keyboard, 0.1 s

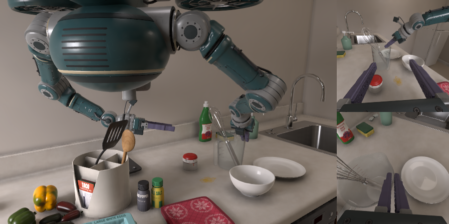R 313 334 993, 31 71 63, 86 7 -51, 6. L 5 267 929, 98 16 8, 11 -17 -98, 80. Camera 470, 0 22 98, 100 0 0

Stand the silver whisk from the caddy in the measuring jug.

R> d9 w14 e3 x6
